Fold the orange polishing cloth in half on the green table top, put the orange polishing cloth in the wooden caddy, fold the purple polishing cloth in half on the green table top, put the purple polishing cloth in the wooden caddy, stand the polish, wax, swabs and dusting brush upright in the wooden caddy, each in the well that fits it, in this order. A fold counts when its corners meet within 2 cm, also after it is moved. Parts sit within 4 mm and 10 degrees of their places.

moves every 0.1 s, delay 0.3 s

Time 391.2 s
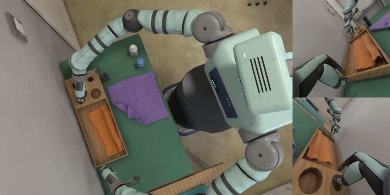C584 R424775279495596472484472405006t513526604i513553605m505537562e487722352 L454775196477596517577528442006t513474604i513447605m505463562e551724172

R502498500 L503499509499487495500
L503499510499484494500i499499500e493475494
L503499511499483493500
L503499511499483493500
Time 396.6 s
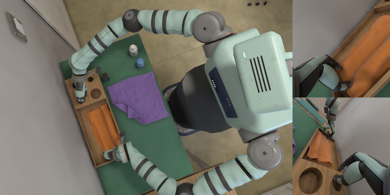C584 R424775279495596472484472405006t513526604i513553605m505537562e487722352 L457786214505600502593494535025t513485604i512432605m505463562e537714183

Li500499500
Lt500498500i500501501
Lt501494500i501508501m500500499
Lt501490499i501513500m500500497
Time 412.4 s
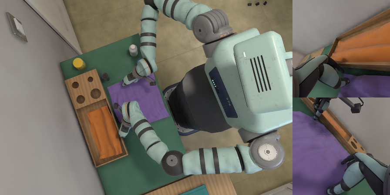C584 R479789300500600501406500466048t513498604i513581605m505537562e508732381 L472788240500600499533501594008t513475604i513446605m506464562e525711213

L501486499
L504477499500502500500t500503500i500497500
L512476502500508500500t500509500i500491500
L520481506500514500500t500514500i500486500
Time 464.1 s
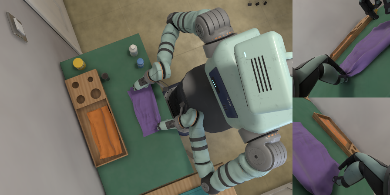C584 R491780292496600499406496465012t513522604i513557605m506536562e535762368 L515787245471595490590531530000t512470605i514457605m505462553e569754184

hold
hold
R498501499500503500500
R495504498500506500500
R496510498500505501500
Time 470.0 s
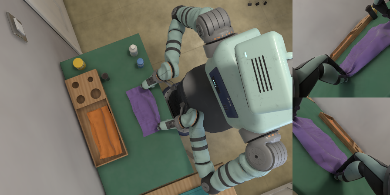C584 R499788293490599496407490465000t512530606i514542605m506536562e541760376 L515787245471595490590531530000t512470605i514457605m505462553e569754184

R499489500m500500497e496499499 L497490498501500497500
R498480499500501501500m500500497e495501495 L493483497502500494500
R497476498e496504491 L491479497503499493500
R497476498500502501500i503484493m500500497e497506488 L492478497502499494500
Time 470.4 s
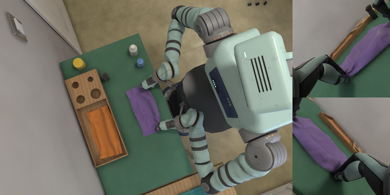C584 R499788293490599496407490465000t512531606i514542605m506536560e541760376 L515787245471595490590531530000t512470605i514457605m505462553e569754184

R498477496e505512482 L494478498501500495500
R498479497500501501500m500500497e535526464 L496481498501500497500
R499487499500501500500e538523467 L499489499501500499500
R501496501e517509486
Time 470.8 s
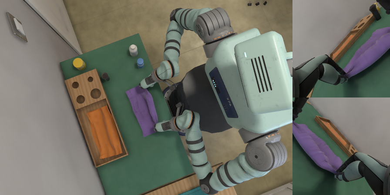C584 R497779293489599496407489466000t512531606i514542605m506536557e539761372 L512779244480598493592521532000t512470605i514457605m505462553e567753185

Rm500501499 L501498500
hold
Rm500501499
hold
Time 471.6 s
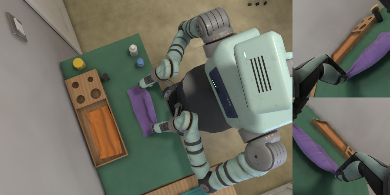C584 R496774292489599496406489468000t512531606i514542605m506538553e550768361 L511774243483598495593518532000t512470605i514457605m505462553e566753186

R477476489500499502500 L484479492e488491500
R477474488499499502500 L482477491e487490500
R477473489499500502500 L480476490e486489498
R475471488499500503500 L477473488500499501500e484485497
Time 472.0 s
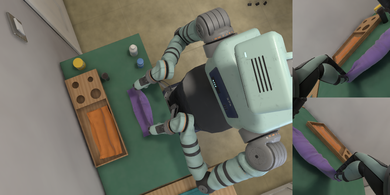C584 R489767289488599496406487467000t512531606i514542605m506538553e544770354 L505768241486599495593515533000t512470606i514457605m505462553e563752186

R472470486499499504500 L474471487499499502500e482481495
R471471485499499504500 L472472485498499504500
R470473484498499504500 L470473485498499505500
R468477483498500506500 L468477484498500506500
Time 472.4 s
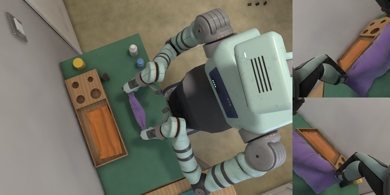C584 R478755284485599495407484467000t512531606i514542605m506538553e533769340 L495758236486599494593515534000t512470606i514457605m505462553e557746185

R466482483498500507500e468481502 L466482483498500507500
R465488483497500509500 L464488482497500508500
R463494483496500510500 L463494482496500509500
R463497483496499510500 L463497482496500510500e495485493
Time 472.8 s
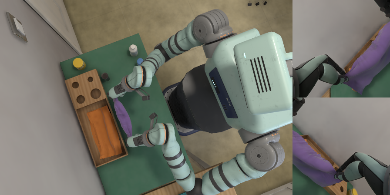C584 R463745276478597492409477466000t512531606i514542605m506538553e519762331 L481747229479597491591523534000t512470605i514457605m505462553e550737182

R463498483496499511500 L463499482497500511500e495485494
R462499482495500511500 L463500482497500511500
R463500483495500510500 L464500482496500510500
R469503486497500509500 L469503485497501509500
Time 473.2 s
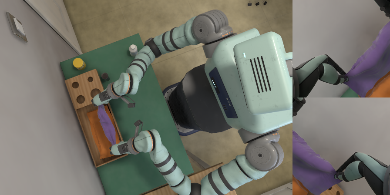C584 R446742268466593488413464467000t512531606i514542605m506538553e508755334 L463745221466593486587536533000t512470605i514457605m505462553e547730179

R474506489498500508500 L475506488498501507500
R480508492498499505500 L481509491498500505500
R486508494498499503500 L486508494498500504500e494497505
R493505498499500502500 L493505498
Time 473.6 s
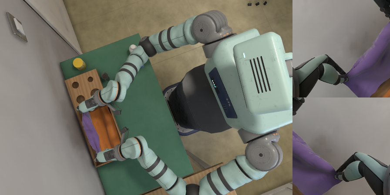C584 R430743261454587484418451470000t512531606i514542605m506538553e502749334 L447746213454587482582549531000t512470605i514457605m505462553e544726180

R499501500
hold
hold
hold
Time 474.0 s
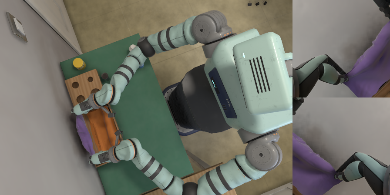C584 R424746259450585482420447470000t512531606i514542605m506538553e500747333 L442749211451585481580553530000t512469605i514457605m505462553e542725181

hold
hold
hold
L501498500
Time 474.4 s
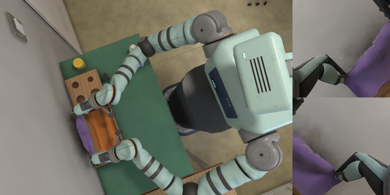C584 R424746259450585482421447470000t512531606i514542605m506538553e500748333 L442749211451585481580553530000t512469605i514457605m505462553e542725181

hold
hold
hold
R501506500499500501500 L497506498500500501500
R500514499499500502500e502502504 L493515497500500502500
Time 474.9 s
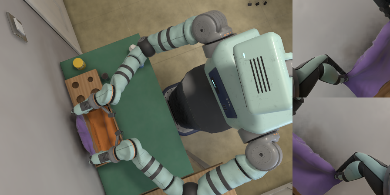C584 R424746259450585482421447470000t512531606i514542605m506538553e500748333 L442749211451585481580553530000t512469605i514457605m505462553e542725181

R501519500499499502500 L495519498500500502500
R504520501499499502500 L500519500500500502500
R510519504 L509518503
R516518506500500500500 L518517506500500500500
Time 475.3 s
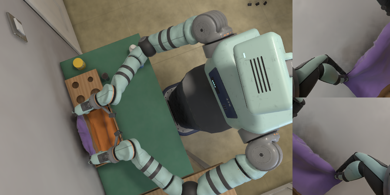C584 R424750258449584481421446471000t512531606i514542605m506538553e501748334 L440753210450584481579554530000t512469605i514457605m505462553e542726183

R521517507501500498500 L522516508501500499500
R523518508501500497500 L524516509501500498500e510511497
R523519509501500496500 L523516508501500497500
R521520509502500495500 L521517508501500496500
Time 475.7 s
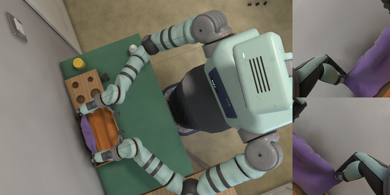C584 R427759260448583480422444470000t512531606i514542605m506538553e506753338 L443762211449584481578555530000t512469605i514457605m505462553e545732183

R518520507503500495500 L518518507501500496500
R515519505502500495500e507504505 L514518506502500497500
R512519504502500494500 L512517505502500497500
R510519504503500494500 L510517504501500496500
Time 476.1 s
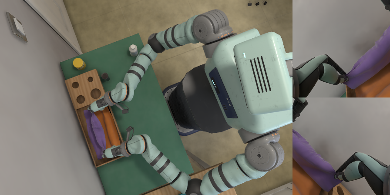C584 R437768263453586482419450469000t512531606i514542605m506538553e513758342 L453770215452586482580551530000t512469605i514457605m505462553e550737182

R509517503502500494500 L508517503501500496500
R507515503502500495500 L507514502e501502501
R505508502 L505507501500500499500
R502501501
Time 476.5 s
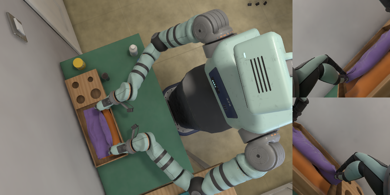C584 R443777265460591485415458468000t512531606i514542605m506538553e516760343 L458778217457589484583546532000t512470605i514457605m505462553e553741183

hold
hold
R501499500i503485493 L501499500t502484494
R501500500t502513496i502491496m500500502 L501500500t501489496i501509496m500500502
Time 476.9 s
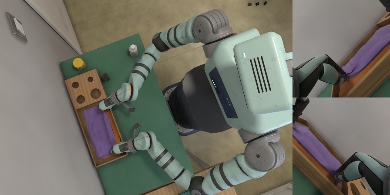C584 R445782266465593486414462467000t512531606i514542605m506538553e518761344 L460783218459590485584544532000t512470605i514457605m505462553e554742183

Rt501502498i500502499m500499506 Lt501498498i500498499m500501506
R500498500t501495499i499510500 L500498500t501505499i499490500
Rt500493499i498511500m499500505 L499497500t501506500i499490500m500500505
R500495500i498510500m499500505 L500494500t500506500i499491500m500500502
R499484500500500499500i499504500m500499503 L500484500501500499500t500503500i500496500m500500502
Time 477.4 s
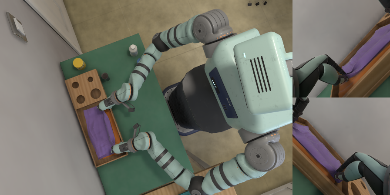C584 R445782266465593487414462467000t512531605i515543605m506537555e518761344 L460783218459590485584544532000t512469605i514456605m505463555e554742183

R499475499501501498500t500499500m500500502 L500475499501500497500t500501500i500499500m500500502
R497476498503501493500 L499476499503500492500
R495481498504500489500e481488485 L499481499505500486500
R494486498505500487500 L499484500506500484500
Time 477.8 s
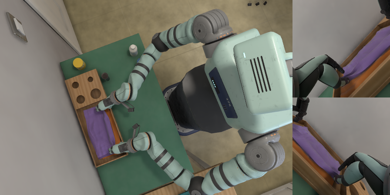C584 R444779266465593486413463467007t512525604i513554605m505536562e517761343 L459780218460590485584543532008t513475604i513446605m505463560e553741183

R494488498505500487500 L499487500506500484500e486483501
R497490498504500490500 L500490500505500487500e488485501
R499493499503500493500 L501492500503500492500
L501495500502500496500
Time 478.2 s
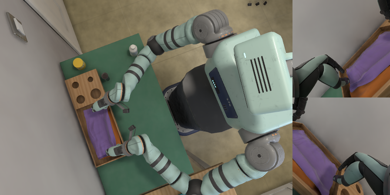C584 R442772265479597492409478466008t512525604i513554605m505537562e510757337 L459772217476597491590525534008t513475605i513446605m505463562e549735182

R501497500
hold
hold
Re497497502
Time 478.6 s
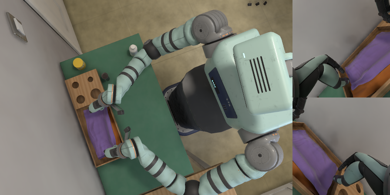C584 R441769265490599496407490465008t512525604i513554605m505537562e507754332 L459769217490599497593511535008t513475605i513446605m505463562e546731182

R501498500e486487513
Re476476522
Re472468524
Re472464522 L501498501
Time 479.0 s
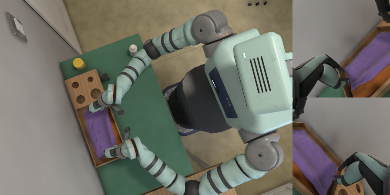C584 R441769265490599496407490465008t512525604i513554605m505537562e506753333 L459769217490599497593510535008t513475605i513446605m505463562e546731182

Re474461517
R501498500e476459513
Re479457508
Re483460504
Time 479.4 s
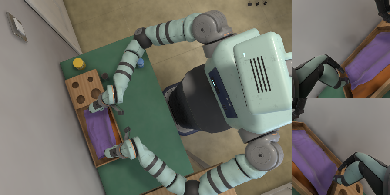C584 R441769265490599497407489465008t512525604i513554605m505537562e496741343 L459769217490599497593510535008t513475605i513446605m505463562e546731182

R501498501
Re496492500 L502499500
hold
hold
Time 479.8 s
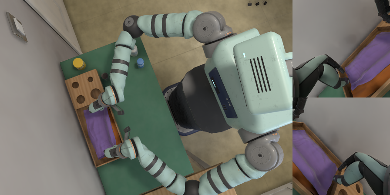C584 R441769265490599497407489465008t512525604i513554605m505537562e487723347 L459769217490599497593510535008t513475605i513446605m505463562e546731182

hold
R501497500 L501497500
Re499503499 Le498502500
R501497500e497506500 Le496506498
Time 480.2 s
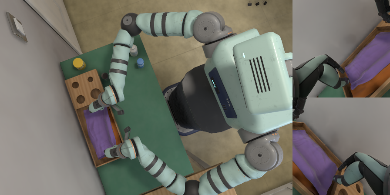C584 R441769265490599496407489465008t512525604i513554605m505537562e486721347 L459769217490599497593510535008t513475605i513446605m505463562e546731182

Re494508501 L501498500e495510497
Re493509501 Le494512496
Re492510501 Le493513495
Re492511501 Le492514495
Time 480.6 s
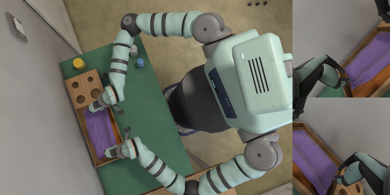C584 R441769265490599496407489465008t512525604i513554605m505537562e485722348 L459769218490599497593510535008t513475605i513446605m505463562e545732182

R502497500e493510500 L501497500e492513496
R502498500e494509500 L501498500e494511497
R501499500e496507499 L502498500e495508498
Re497504499 L502499500e497504500
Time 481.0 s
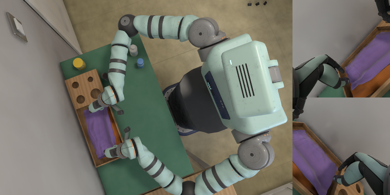C584 R441769265490599496407489465008t512525604i513554605m505537562e482726349 L459769218490599497593510535008t513475605i513446605m505463562e542738179

hold
hold
hold
R501499500
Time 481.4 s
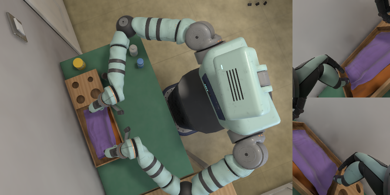C584 R441769265490599496407489465008t512525604i513554605m505537562e480729349 L459769217490599497593510535008t513475605i513446605m505463562e541742178

hold
Rt500499500i500501500
Rt500493502i500509502m500501506
Rt500481502i501520502m499509526
Rt500471500i503529500m498533540
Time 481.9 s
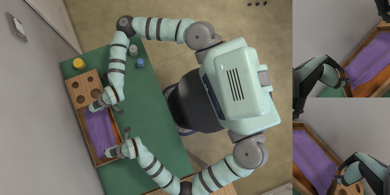C584 R441769265490599496407489465008t512525604i513554605m505537562e480729349 L459769218490599497593510535008t513475605i513446605m505463562e541742178

Rt500472497i502524497m498545534
Ri504516497m499542517
Rm500525503
Rm501512499 L501498500
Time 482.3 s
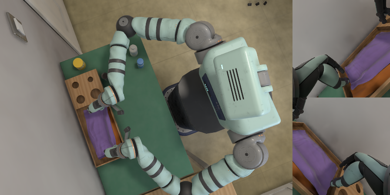C584 R441769265490599496407489465039t512508607i514574607m504545589e480729349 L459769218490599497593510535008t513475605i513446605m505463562e541742178

hold
hold
R502487500m500501500 L501499497500504501500t500505500i500495500
R502476502t500507501i500497501m500497500 L500500493500508501500t500507500i500493500
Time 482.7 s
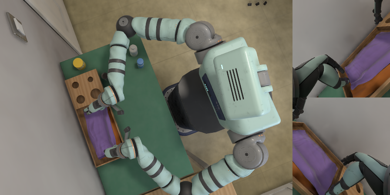C584 R441769265490599496407490465080t512490603i517589604m503588606e480729349 L459769218490599497593510535008t513475605i513446605m505463562e541742178

R506471509500497500500t500512501i500492501m500491500 L499501490500512502500t500506500
R512472518501494499500t500515501i500488501m500488500 L498501488501515503500
R519482530501491499500t500505500i500490500m500488500 L498501488501517503500
R524494540501488498500t500505500m500495500 L498501487500518503500
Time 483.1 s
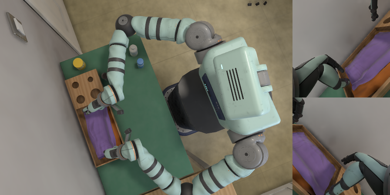C584 R441764265490599496407489465080t512491604i518588604m504589605e479726349 L459769216489599497595511530014t513479605i513442605m505463562e542742176

R525499545501487498500i500500499m500495500 L498501487500518503500
R526500545502487498500i500498499 L498501488501517503500
R526500544502487498500t500505500i500499500m500498500 L498501487501517503500
R526501544502486498500t500501500 L498501486501518503500
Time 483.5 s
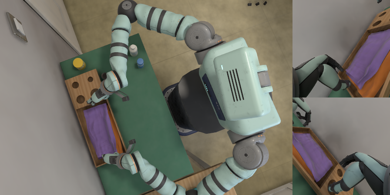C584 R449757277492600496412491453060t512503605i517575606m504576605e484720364 L457771211485599501599515505018t513482605i513439605m505463562e548740169

R526501544502486498500i500499500 L498502486501518504500
R526500544501487498500 L498502486500517504500
R526500544501486498500t500499500 L498501486500517503500
R526501544502486498500 L498501486500518503500
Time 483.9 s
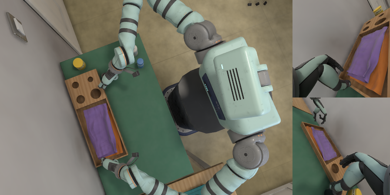C584 R460757297494600497423494436054t512507605i517574605m504573605e498711386 L456772205482598507596519479018t513482605i513439605m505463562e552738165

R526501544502486498500 L497501487500517503500
R526500543502487497500 L497501488500515503500
R524499542502488498500 L499500491500512503500
R521499539501489499500 L500500494500508502500
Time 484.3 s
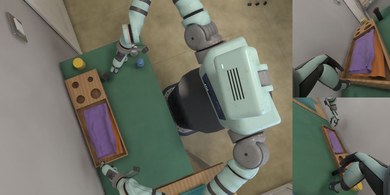C584 R471758316497600498438497422054t512506605i517573605m504573605e518689397 L454773199480597512586524455018t513482605i513439605m505463562e553737164

R517499531500491499500 L500500497500504501500
R513499522500494499500
R507499512501497499500
hold
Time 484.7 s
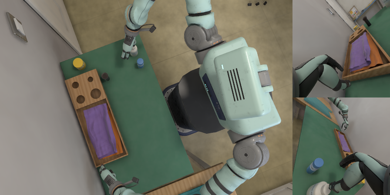C584 R481758334499600500454500411054t512506605i517573605m504573605e535673396 L453774195479596517575527440018t513482605i513439605m505463562e551739166

hold
hold
L495499508500501500500t500496500i500502500
L488501517499502499500t500494500i500504500
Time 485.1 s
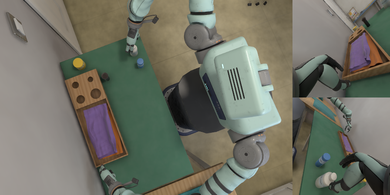C584 R484759340500600500459500409054t512506605i517573605m504573605e541673397 L453774195479596517575527439018t513482605i513439605m505463562e550739167

L481503525t500494500i500504500
L476504529499502499500t500495500i500505500
L478506527499502499500i500505500
L483507522499501499500t500499500i500501500
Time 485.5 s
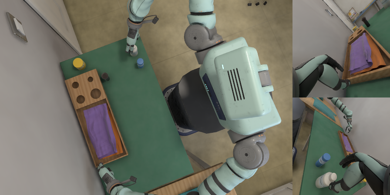C584 R484758340500600500459500409054t512506605i517573605m504573605e540673397 L450775199480596517574526438015t513479605i513441605m505463562e547739170

L489510513t500494499i500505499
L495514506t500498500i500502500
L498515502t500495499i500506499m500500499
L499513500t500502500i500499500m500500501
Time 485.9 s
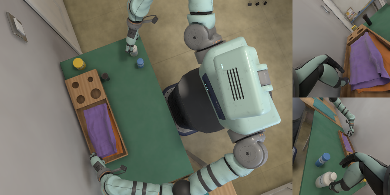C584 R484759340501600500459500409054t512506605i517573605m504573605e540673397 L440778210482597516573524436008t513475605i513446605m505463562e536738181

L500507500
hold
hold
Lt499502501
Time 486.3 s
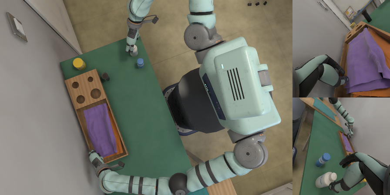C584 R484759340500600500459500409054t512506605i517573605m504573605e540673397 L438785212482597516573524436002t513471604i513450605m505463562e533740187

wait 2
L502498499
Lt499502500
hold
Lt500502500
hold
